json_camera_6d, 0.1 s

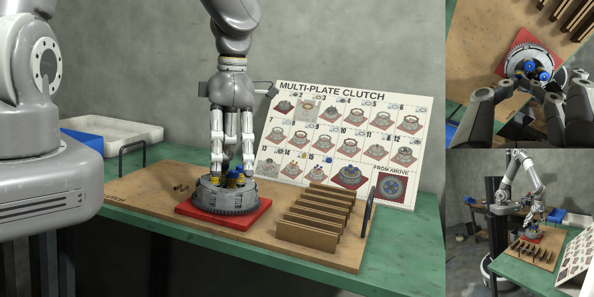R 6 12 863, -7 96 26, 12 26 -96, 0, tips 0 -12 176, 30 107 171, 0 9 178, -30 95 176. Camera 360, 7 -96 -25
{"arm": {"position": [0.006, 0.012, 0.863], "rotation": [0.990, 0.033, 0.138, 0.124, 0.264, -0.957], "gripper": 0.000, "thumb": [0.000, -0.012, 0.176], "index": [0.030, 0.107, 0.171], "middle": [0.000, 0.009, 0.178], "ring": [-0.030, 0.095, 0.176]}}

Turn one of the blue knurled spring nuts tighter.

{"arm": {"position": [0.003, 0.014, 0.863], "rotation": [0.950, 0.140, -0.280, -0.306, 0.223, -0.926], "gripper": 0.000, "thumb": [0.000, 0.021, 0.156], "index": [0.030, 0.108, 0.170], "middle": [0.000, -0.039, 0.142], "ring": [-0.030, 0.095, 0.176]}}
